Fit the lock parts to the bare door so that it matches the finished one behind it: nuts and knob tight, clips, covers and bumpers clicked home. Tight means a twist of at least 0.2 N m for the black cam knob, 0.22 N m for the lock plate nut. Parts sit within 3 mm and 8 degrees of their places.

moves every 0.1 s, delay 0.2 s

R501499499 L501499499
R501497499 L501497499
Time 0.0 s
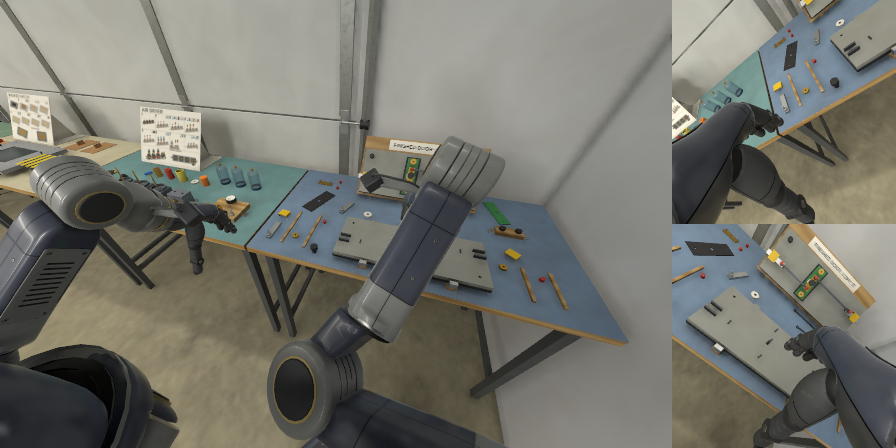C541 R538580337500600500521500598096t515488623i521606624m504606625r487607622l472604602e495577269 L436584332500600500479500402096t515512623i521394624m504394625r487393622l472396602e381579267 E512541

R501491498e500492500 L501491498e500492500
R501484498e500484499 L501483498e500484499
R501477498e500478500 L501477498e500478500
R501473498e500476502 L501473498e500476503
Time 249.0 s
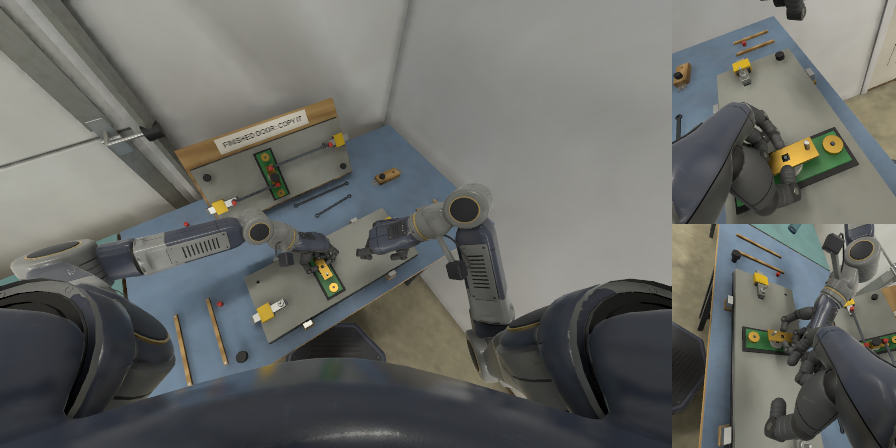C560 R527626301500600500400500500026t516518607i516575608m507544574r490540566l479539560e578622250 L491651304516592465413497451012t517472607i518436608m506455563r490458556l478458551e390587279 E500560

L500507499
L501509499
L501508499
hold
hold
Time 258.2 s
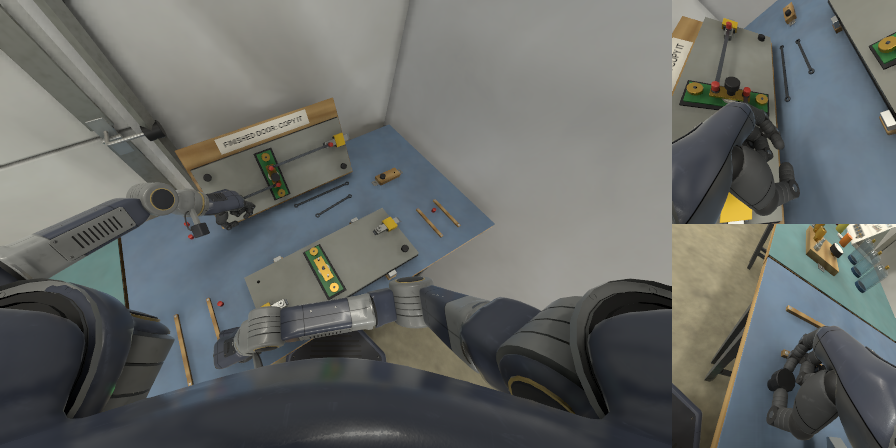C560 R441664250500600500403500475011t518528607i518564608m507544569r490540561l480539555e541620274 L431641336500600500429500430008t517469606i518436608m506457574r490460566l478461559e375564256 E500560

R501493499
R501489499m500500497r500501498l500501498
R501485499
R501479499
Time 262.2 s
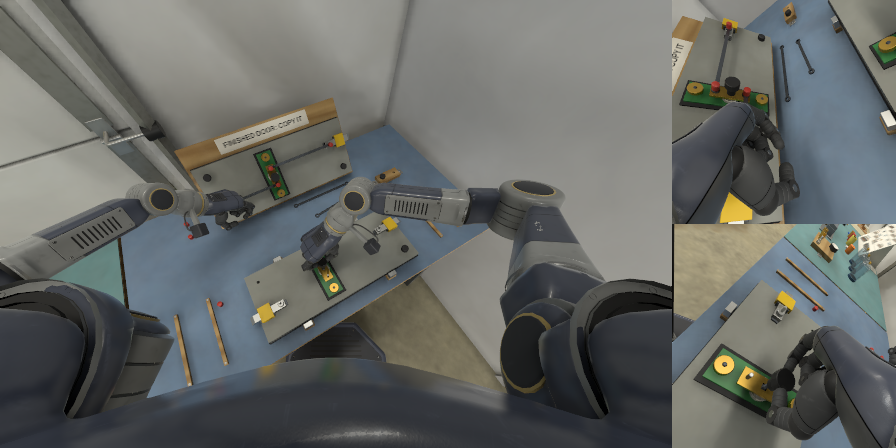C560 R490644304502600499413501450011t518528607i518564608m507545562r490542556l478542551e585582306 L430641336500600500429500430008t517469606i518436608m506457574r490460566l478461559e374564255 E500560

hold
R501500499
R502502498501501501500
R502503498
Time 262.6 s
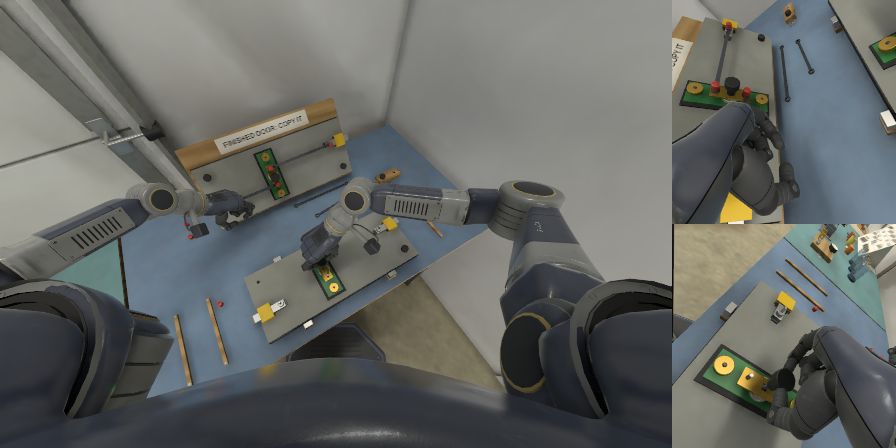C560 R490644305502600499413501450011t518528607i518564608m507545562r490543556l478542551e585582306 L430641336500600500429500430008t517469606i518436608m506457574r490460566l478461559e374564256 E500560

R501503499
R501503499
R501504499e499499501
R501504499
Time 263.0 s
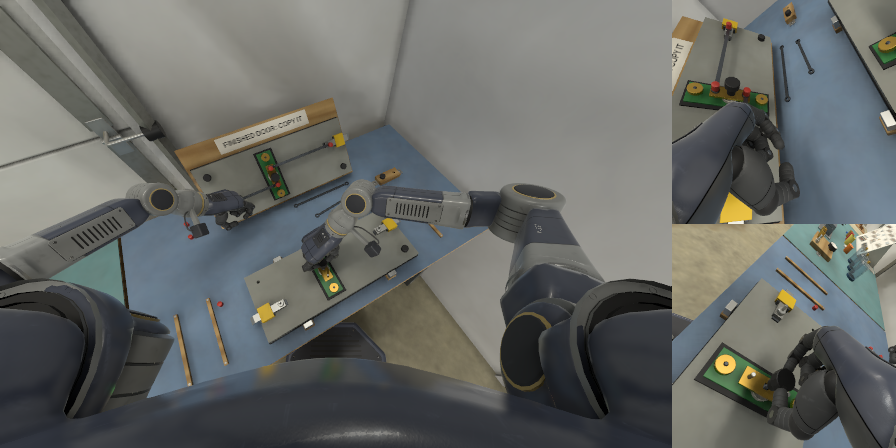C560 R490646304501600499413501451011t517528607i518564608m507545562r490543556l478542551e585583305 L430641336500600500429500430008t517469606i518436608m506457574r490460566l478461559e374564256 E500560

hold
hold
hold
R501502499
R501505499
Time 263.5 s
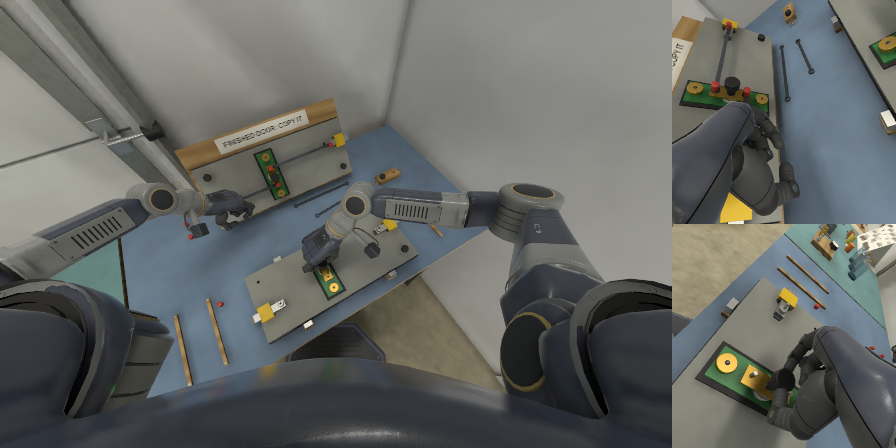C560 R491647304502600499413501451011t517528607i518564608m507545562r490543556l478542551e585583305 L430641336500600500429500430008t517469606i518436608m506457574r490460566l478461559e374564256 E500560

R501506499
R501505499500501500500
R501502499500507500500
R502500500500516500500
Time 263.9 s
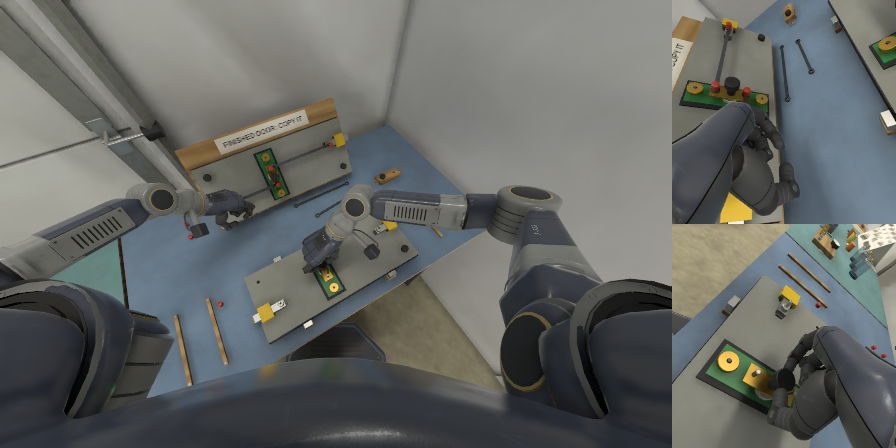C560 R490649304501600499413501451011t517528607i518564608m507545562r490543556l478542551e585584304 L430641336500600500429500430008t517469606i518436608m506457574r490460566l478461559e374564255 E500560

R503501500500525500500
R503501500500531500500e517499490
R503500500500532500500
R503500499500531500500
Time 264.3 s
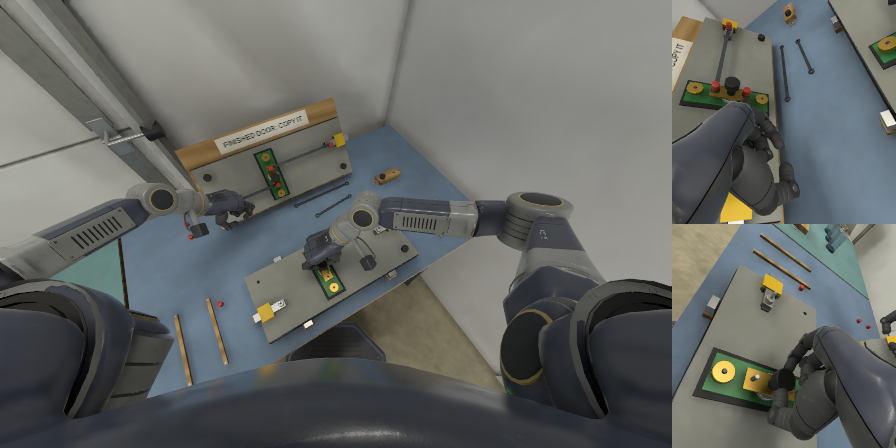C560 R491649305501600499401501484011t517529606i518564608m507545562r490543556l478542551e591584301 L430641336500600500429500430008t517469606i518436608m506457574r490460566l478461559e374564256 E500560

R503500499501530500500
R503500499501530500500
R503500499500531500500
R503500499500532500500
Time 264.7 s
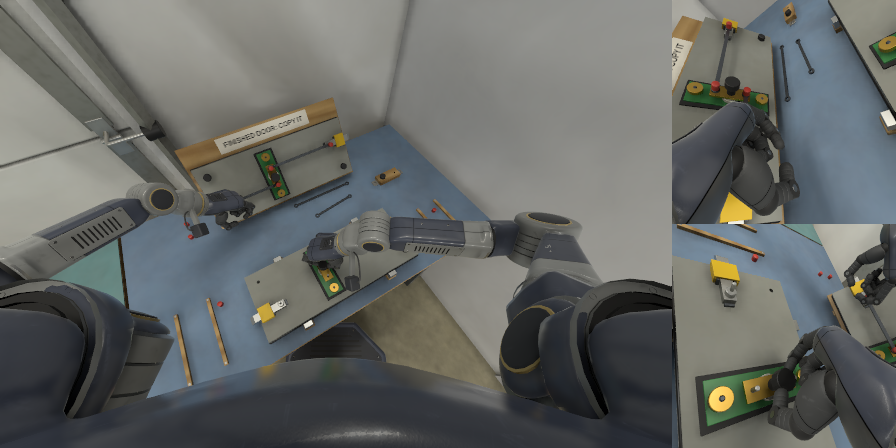C560 R491649305500600499405501530011t517529606i518564608m507545562r490543556l478542551e594594291 L431641336500600500429500430008t517469606i518436608m506457574r490460566l478461559e375564256 E500560

R503500499500536500500
R503500499500540500500
R503500499500543499500
R503499498501543499500
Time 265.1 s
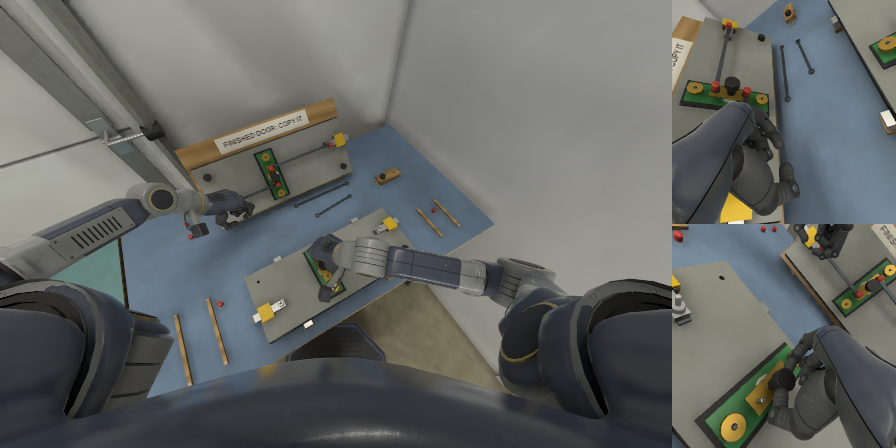C560 R492649305499600498434501575011t517529606i518564608m507545562r490543556l478542551e587611275 L430641336500600500429500430008t517469606i518436608m506457574r490460566l478461559e374564256 E500560

R503499498501527499500
R502500499500509500500
R502500499500501500500
hold
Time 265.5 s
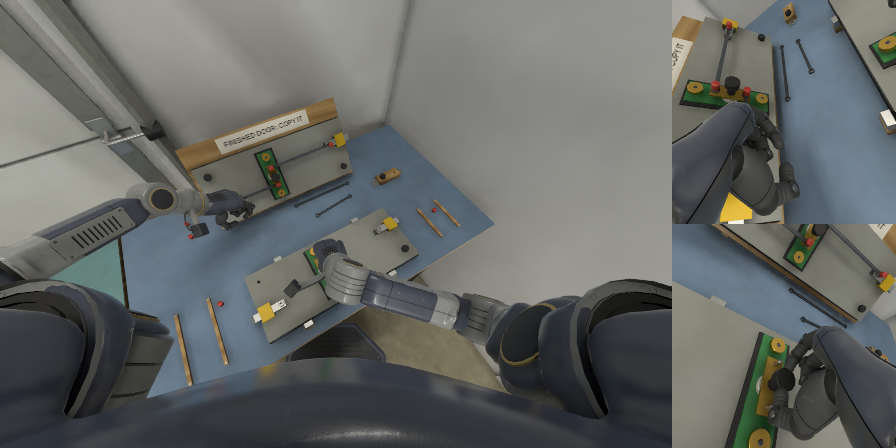C560 R492649304499600499470501595011t517529607i518564608m507545562r490543556l478542551e576620264 L431641336500600500429500430008t517469606i518436608m506457574r490460566l478461559e375564256 E500560

Rt500505498i501493497
Rt500502499i500497499
R502499499500498500500t500499500i500501500
R502499499500493500500t500498500i500502500
R501499500501486500500t499496500i500503500
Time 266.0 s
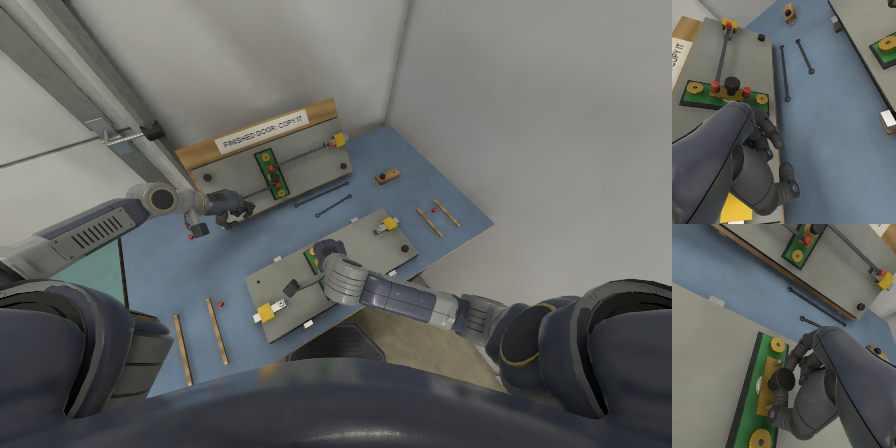C560 R492649304499600499470501595011t517529607i518565608m507545562r490543556l478542551e576620265 L431641336500600500429500430008t517469606i518436608m506457574r490460566l478461559e375564256 E500560

R500499500501475500500t499495500i500504499
R500499499500465500500t499497500m500500501
R500499499500459500500m500499505r500500503l500499501
R500499499501456500500i499501500m500498507r500499504l501498505
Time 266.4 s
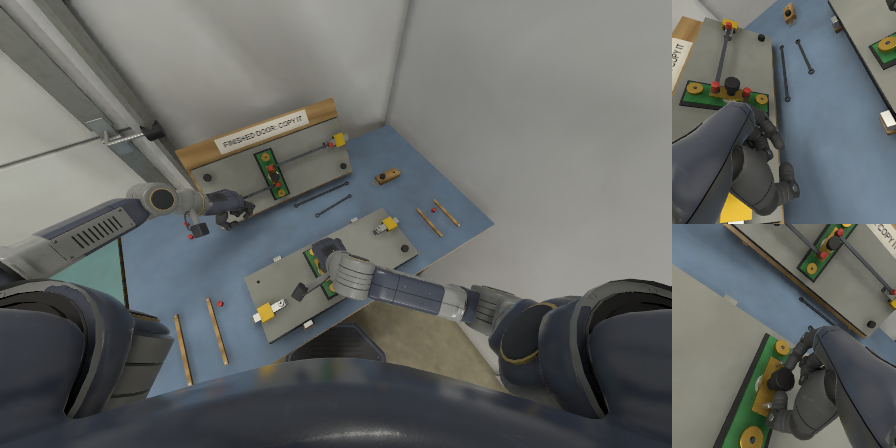C560 R492649305500600499444501583018t517524607i518569608m507545562r490543556l478542551e585613273 L430641336500600500429500430008t517469606i518436608m506457574r490460566l478461559e374564256 E500560

R500499499500457501500m500498508r500498507l500498504
R500499499500461501500t501500500m500500506r500499504l501499506
R499499499500464501500m500501505r500500503
R499499499500466501500r500500502l501500504
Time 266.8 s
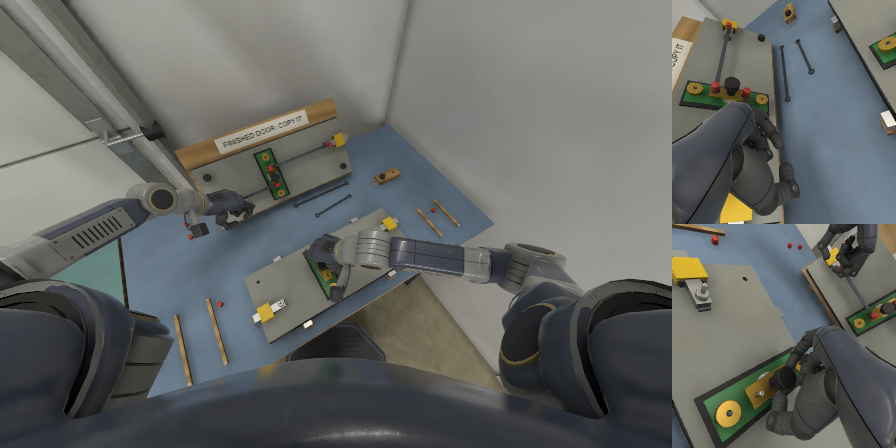C560 R492649304501600500406501533018t516524607i517570608m507543570r490541561l478540555e594593291 L430641336500600500429500430008t517469606i518436608m506457574r490460566l478461559e374564256 E500560

R499499501500465501500l500500502
R499499501500463501500r500500502
R499498500499459501500r500499501
R499499498499454500500r500499501
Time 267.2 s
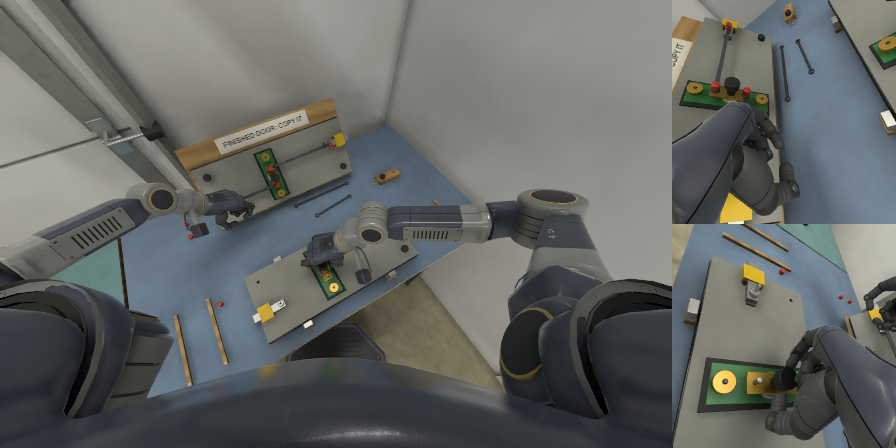C560 R492649304501600501402501480019t517524607i517570608m507544574r490541564l479539559e590578304 L430641336500600500429500430008t517469606i518436608m506457574r490460566l478461559e374564256 E500560

R499499497500451501500r500499501
R499499498500449501500e455498518
R500499498500447500500
R500499498500447500500e446490516
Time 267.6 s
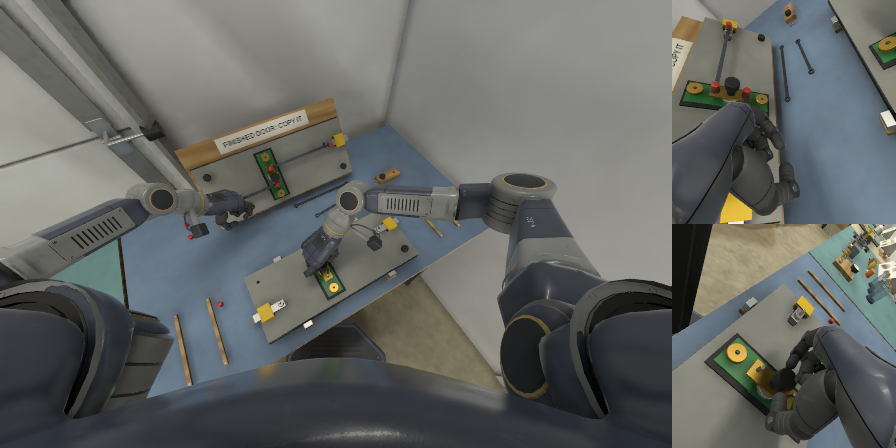C560 R491649304499600500438500422019t517524607i517570608m507544574r490540565l478539559e574579311 L430641336500600500429500430008t517469606i518436608m506457574r490460566l478461559e374564255 E500560

R500500498500448500500
R501500498500448500500e449489506
R502500498501448500500
R502500498501448500500e456487500
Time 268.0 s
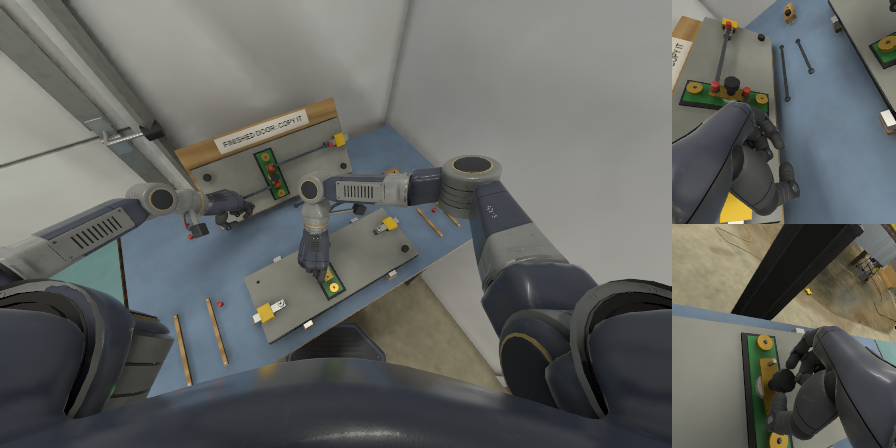C560 R491648303499600499514499401019t517524607i517570608m507544574r490540566l478539559e552575316 L431641336500600500429500430008t517469606i518436608m506457574r490460566l478461559e375564255 E500560

R502500498501448499500
R502501499501450499500e467487497
R501501499500468500500
R501499499500488500500
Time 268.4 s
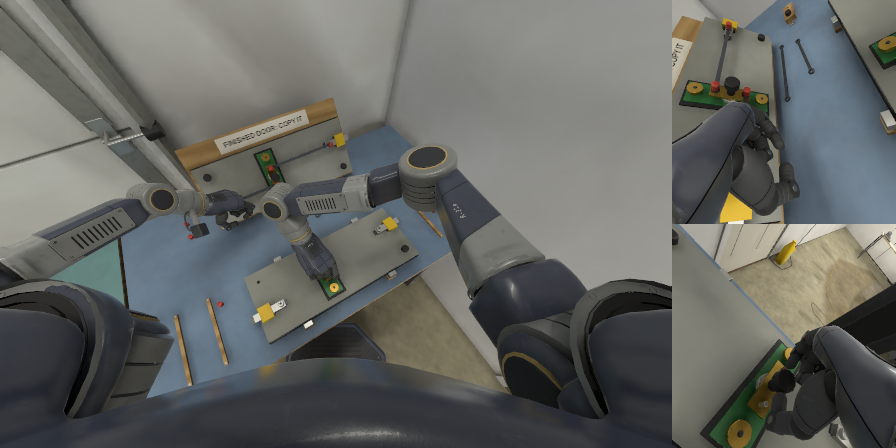C560 R491649303500600499580500440019t517524607i517570608m507544574r490540566l478539559e536570316 L431641336500600500429500430008t517469606i518436608m506457574r490460566l478461559e375564256 E500560

hold
R501500499
Rt500503500i500497500
Rt500505500i500495500
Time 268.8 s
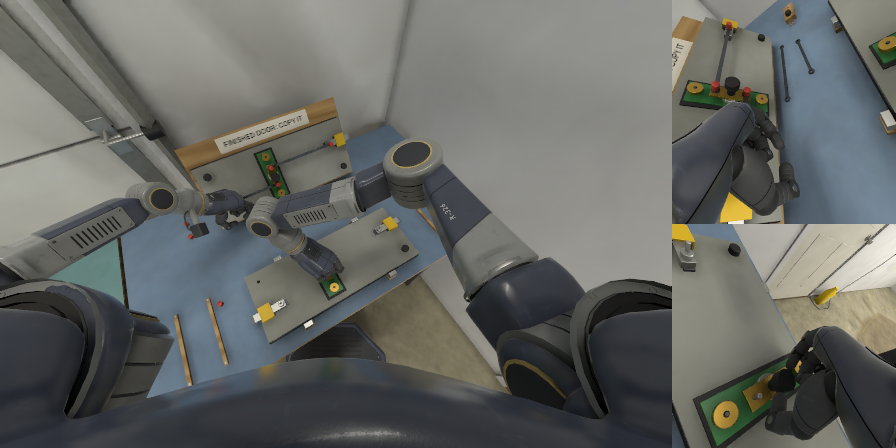C560 R491649303500600499591500458019t517524607i517570608m507544574r490540566l478539559e534568316 L431640336500600500429500430008t517469606i518436608m506457574r490460566l478461559e375564256 E500560

R501500498
R501500498500501500500i500495500
Rt500497500i501495500
Rt500497500i500499500
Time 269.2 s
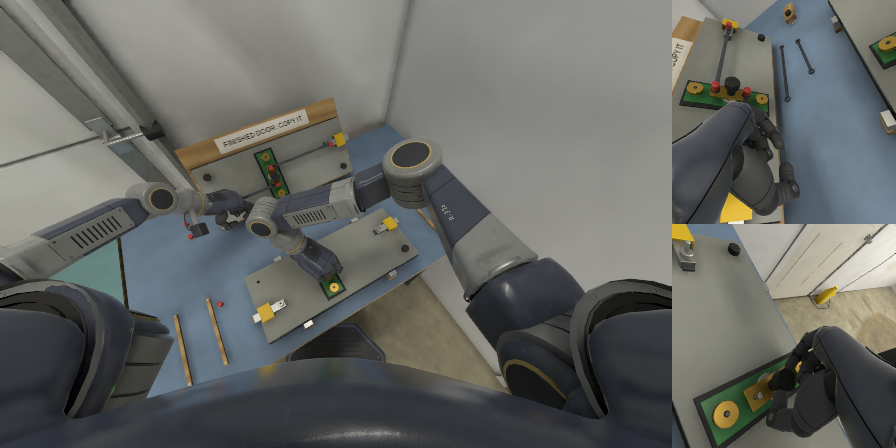C560 R491649303500600499590500457013t517527607i517566608m507544574r490540566l478539559e534569315 L431641336500600500429500430008t517469606i518436608m506457574r490460566l478461559e375564256 E500560

Rt500504498i501496498m500500499r500500499
R501500499500501501500t501511496i502490495m500500497r500500497l500500498
Rt501515494i502486493l501500497
R501499499500506500500i502487493m500500497r500500497
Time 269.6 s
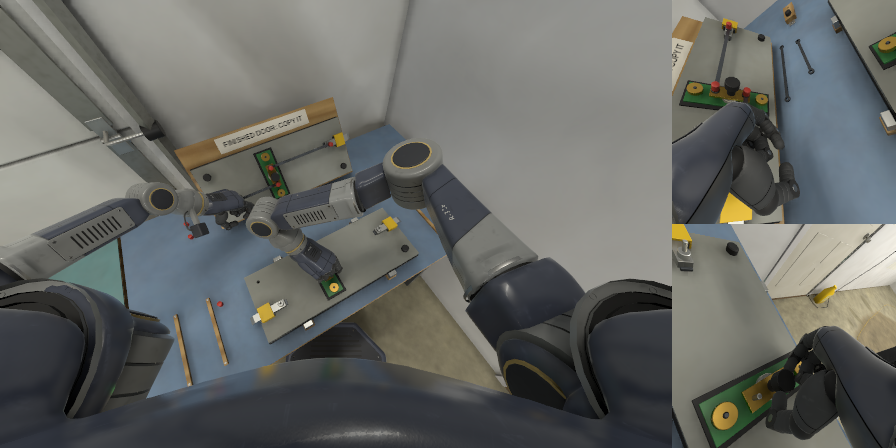C560 R491649303500600499590500456012t517527606i518564608m507544574r490540565l478539559e534569316 L431640336500600500429500430008t517469606i518436608m506457574r490460566l478461559e374564256 E500560

R501499499500512500500t502515494i503485493m500500497r500500497l501501498
R501499499500522500500m500500497l501501498
R501499500500532500500m500500497r500500497l500500498e516506502
R501500500500543500500i503484492m500500497l500500498
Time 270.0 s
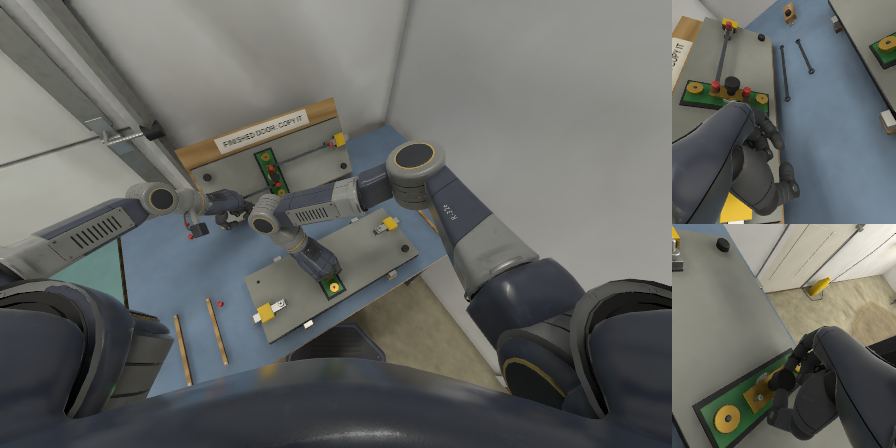C560 R491649303500600499583500444011t517528606i518564608m507544569r490540561l479540556e538571316 L431641336500600500429500430008t517469606i518436608m506457574r490460566l478461559e375564256 E500560

R501500500501552500500t502515493m500500497r500501497l500500498e538512501
R502500501500555500500
R503501501500556500500i500485491m500500497l500501498e552512495
R503501501500557500500r499501498
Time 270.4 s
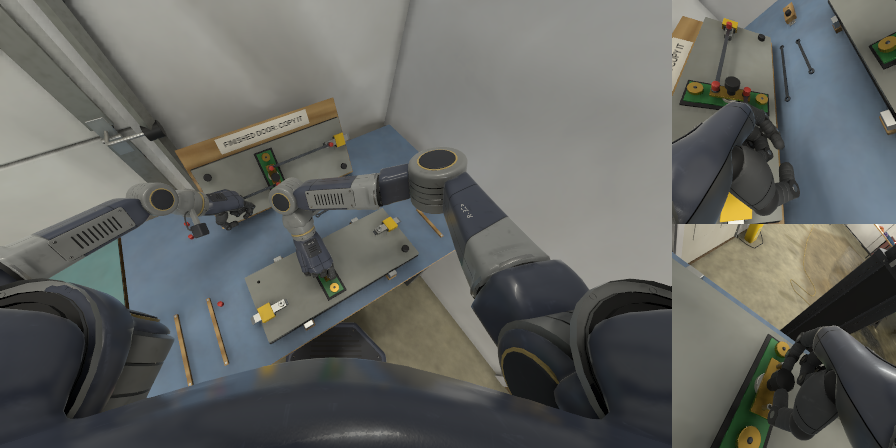C560 R491649303500600500529500404010t516528607i521563608m507544566r491541558l479540553e553576316 L431641336500600500429500430008t517469606i518436608m506457574r490460566l478461559e375564256 E500560

R504501501501556500500e557510486
R504501500501555500500e556507482
R504501499500554500500t504515493m500501499r500502499l500501499e550504480
R504500499500550500500e541499482
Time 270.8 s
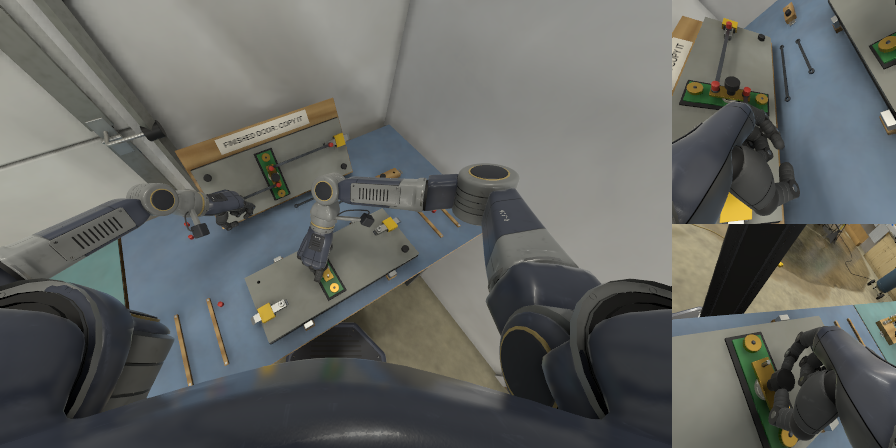C560 R490649304500600500447500415010t516529607i521564608m507544563r490542556l478541552e577580310 L431641336500600500429500430008t517469606i518436608m506457574r490460566l478461559e375564255 E500560

R505501499501545500500e531494486
R505501498501540500500e523495489
R504501497500537500500e519514481
R504500496500534500500e515530473
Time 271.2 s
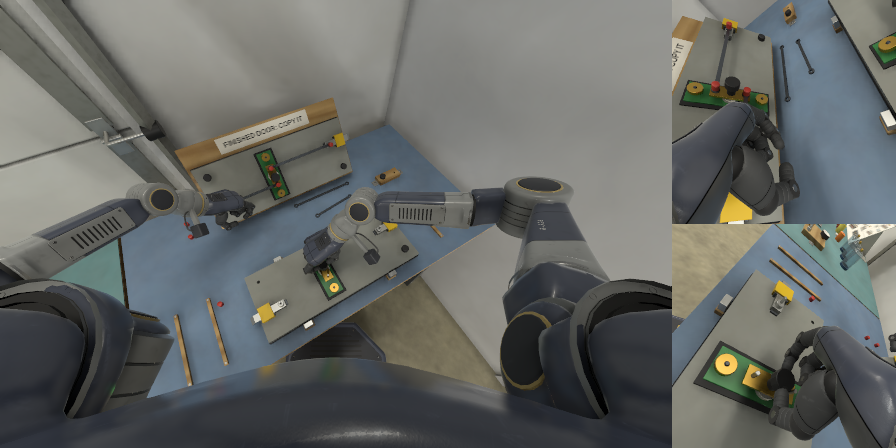C560 R491649305500600500404500473010t516529607i521564608m507545563r490543556l478542551e591578304 L431641336500600500429500430008t517469606i518436608m506457574r490460566l478461559e375564255 E500560

R503500496500532500500
R503500496501532500500
R503500496501533500500t505514493
R502501495500536499500
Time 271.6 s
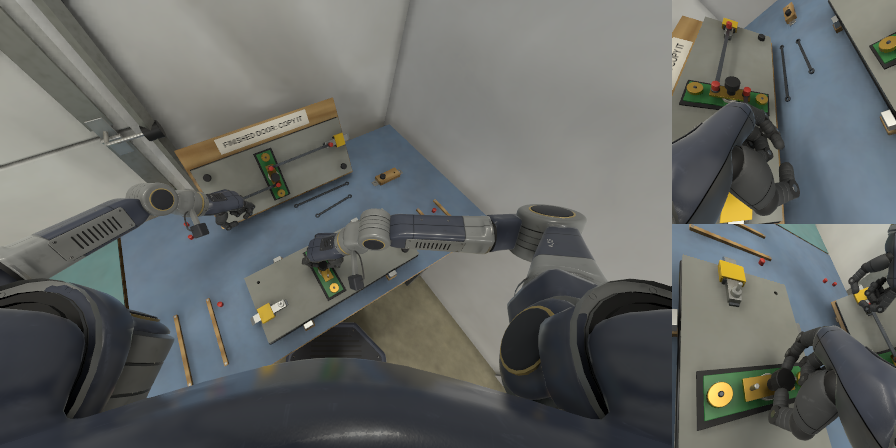C560 R491649304500600499403500524010t516529607i521564608m507545563r490543556l478542551e595593291 L431641336500600500429500430008t517469606i518436608m506457574r490460566l478461559e375564255 E500560

R502500495500541499500
R501500495500547500500
R501500496501550500500
R501500496501534499500e464525473
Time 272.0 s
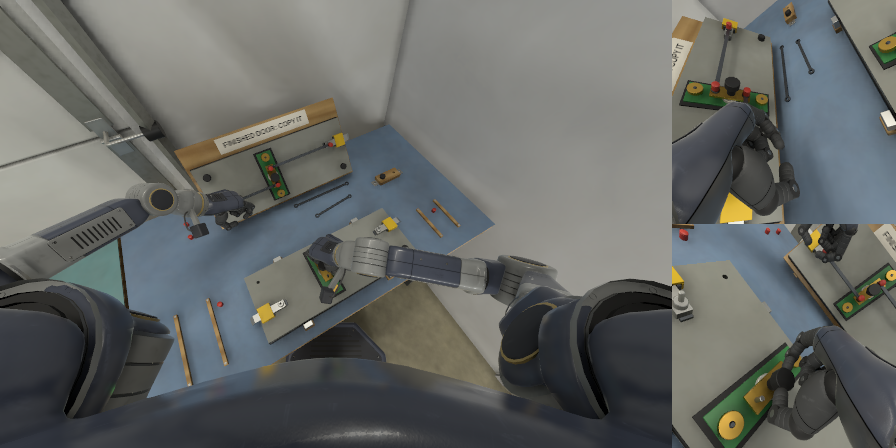C560 R492649304500600500433500574011t518529607i520564608m507545563r490543556l478542551e585614272 L430641336500600500429500430008t517469606i518436608m506457574r490460566l478461559e374564255 E500560

R500500496500513499500
hold
hold
Rt503512495i500486493
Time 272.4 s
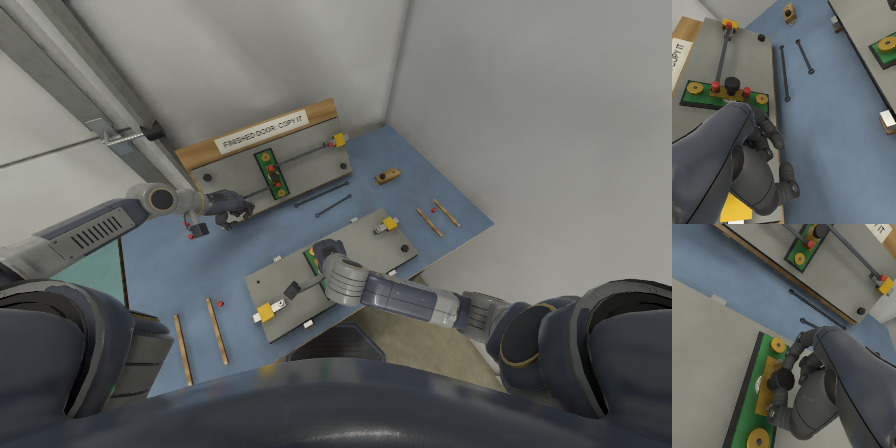C560 R492649304500600500468500595011t518529607i520564608m507545563r490543556l478542551e576620265 L430641336500600500429500430008t517469606i518436608m506457574r490460566l478461559e375564256 E500560

R500499497500498499500t501505498i499495498
R500499497500493499500t500499500i500501500
R500498497500486500500t500498500i501502500
R500498498500475500500t500496501i501503500
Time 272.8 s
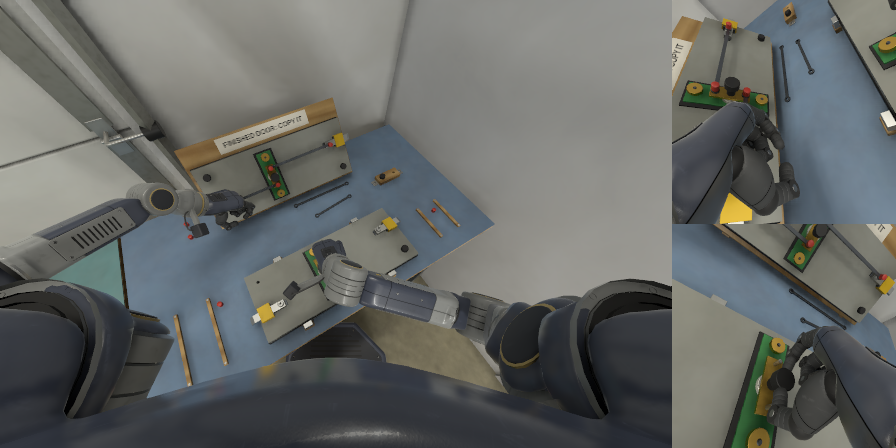C560 R492649304500600500466501594011t518529607i519564608m507545563r490543556l478542551e576619266 L430641336500600500429500430008t517469606i518436608m506457574r490460566l478461559e374564256 E500560

R500499499500465500500t500495501i501503499
R501500500500459500500t499496499i499504499m500499505r500499502l500499501
R501501499500456501500t499498499i498503499m500499506r500498506l501498505e531452544
R501500500500458501500m500500506r500498504l500498504
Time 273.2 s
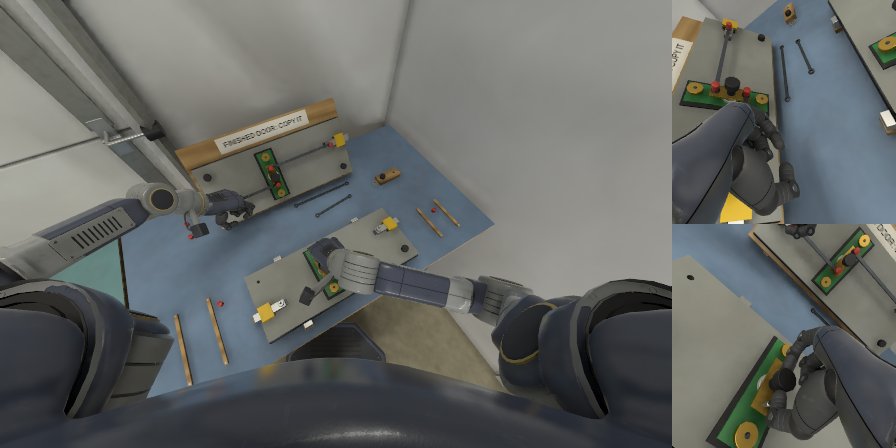C560 R491649304501600500431501572017t518524608i520568608m507545563r490543556l478542551e589608278 L430641336500600500429500430008t517469606i518436608m506457574r490460566l478461559e374564256 E500560

R501499500500462501500i498500500m500500506r500498507l501498506
R500498500500464501500m500500505
R500499500500465500500m500499505r500499505l501499504e491457535
R500499501500465500500r500500502
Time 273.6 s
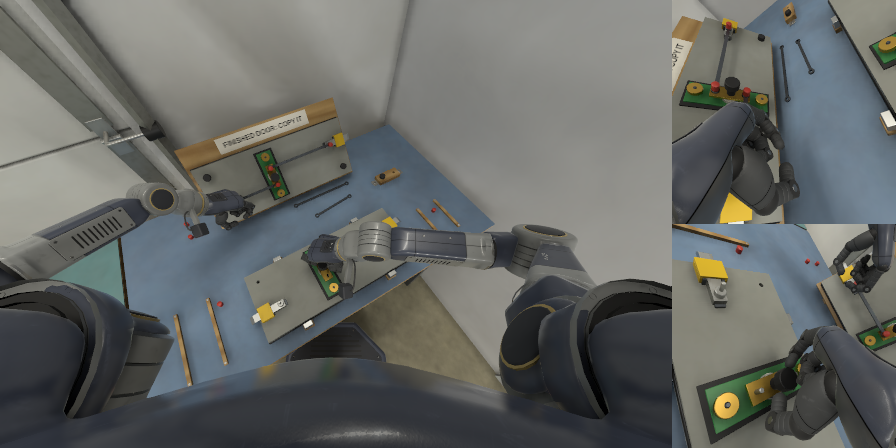C560 R491649304501600500402501519019t517523607i518571608m507544571r490540562l478539556e594586297 L430641336500600500429500430008t517469606i518436608m506457574r490460566l478461559e374564256 E500560

R499499501500463501500
R499499500500459501500r500500501
R499499498499454501500
R499499497499450500500
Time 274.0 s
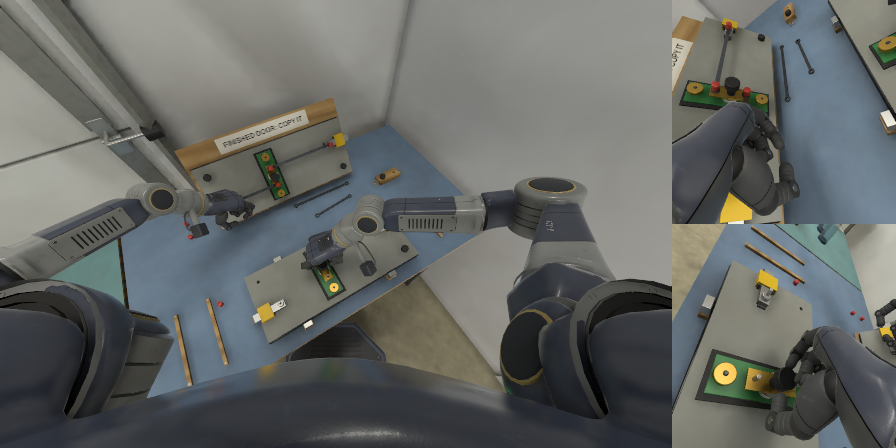C560 R491649304501600501407501464019t517523607i517571608m507543574r490540566l479539559e587578306 L430641336500600500429500430008t517469606i518436608m506457574r490460566l478461559e374564256 E500560

R500500497500448500500e454498518
R500500497500447500500
R500499498500447500500e446489515
R500499498500448500500
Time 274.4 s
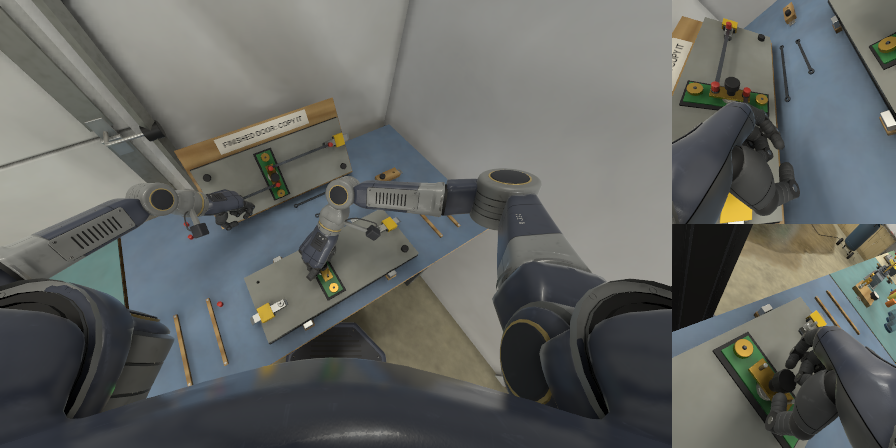C560 R491649304500600500457500410019t517523607i517570608m507543574r490540566l479539559e568578313 L430641336500600500429500430008t517469606i518436608m506457574r490460566l478461559e374564255 E500560

R501500498500448500500e449488506
R502500498501447500500
R502500499501447500500e457488499
R502500498500448500500
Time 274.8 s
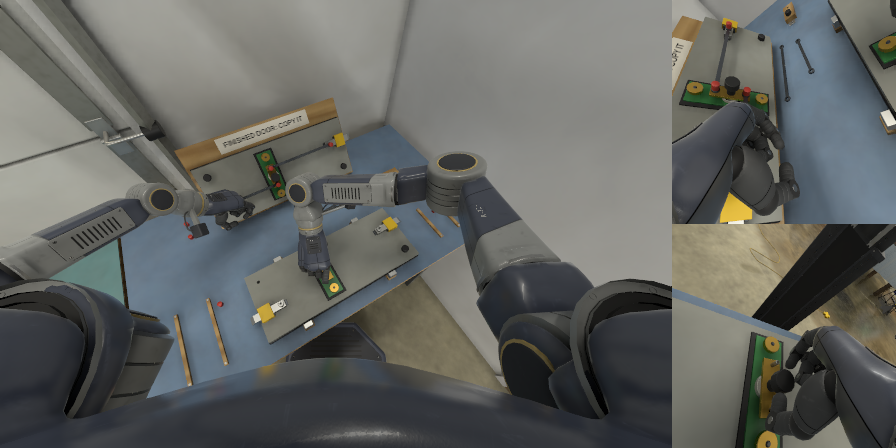C560 R491649303499600499535499406019t517523607i517570608m507543574r490540566l479539559e546573316 L431641336500600500429500430008t517469606i518436608m506457574r490460566l478461559e375564255 E500560

R501501499500451500500e469489496
R501501498500468500500
R501500499501488500500
hold
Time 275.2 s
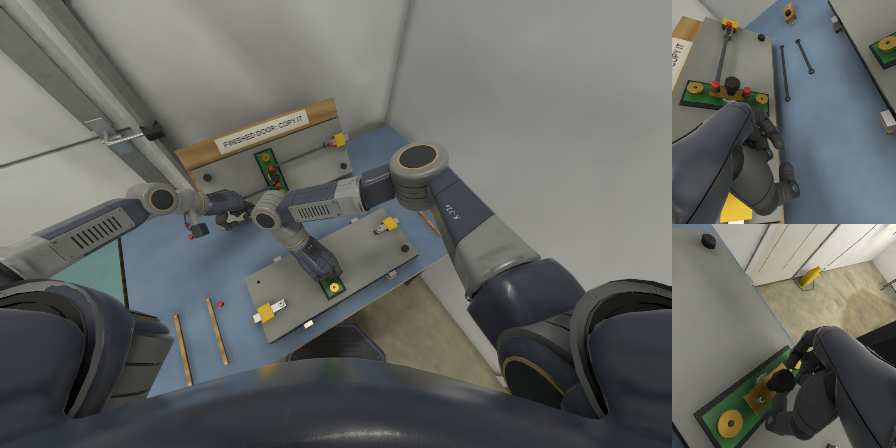C560 R491649303500600499590500455019t517523607i517570608m507543574r490540566l479539559e534569315 L431641336500600500429500430008t517469606i518436608m506457574r490460566l478461559e375564256 E500560

hold
Rt500504500i500497500
R501499498t500505500i500495500
R501499498500501500500i500495500
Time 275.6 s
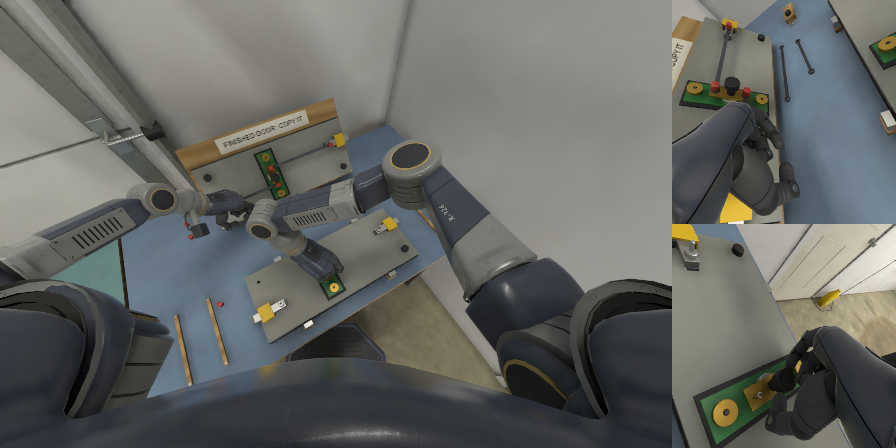C560 R491649303500600500591500460019t517523607i517570608m507543574r490540566l479539559e534569315 L431641336500600500429500430008t517469606i518436608m506457574r490460566l478461559e375564256 E500560

Rt501503500i501495500
Rt500497500i501495500
Rt500500499i500497499r500500499
R501500499500501500500t500507497i501492496m500500497r500500497l500501498
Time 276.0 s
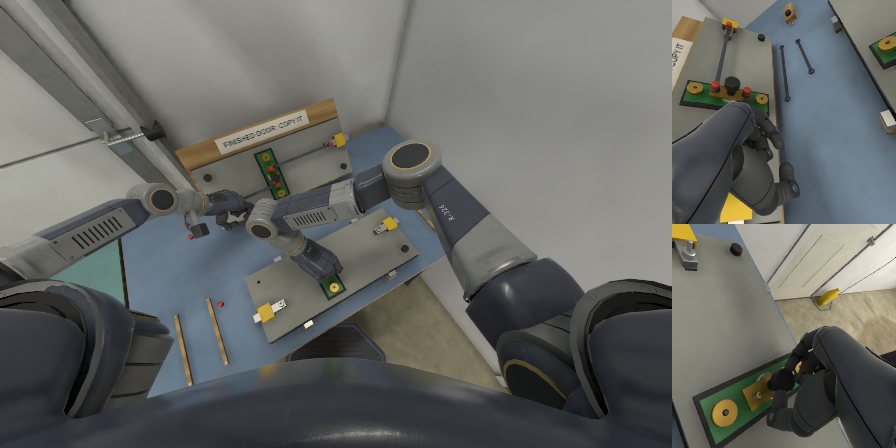C560 R491649303500600499591500459012t517527607i518565608m507543574r490540566l479539559e534569315 L431641336500600500429500430008t517469606i518436608m506457574r490460566l478461559e375564256 E500560

R501500499500502500500t501514494i502488492l501500497
R500500499500506500500t502514494i503487493m500500497r500500497
R501499499500513500500t502515494i503485493m500500497r500500497l501500497
R501499500500523500500m500500497r500500497e511504502
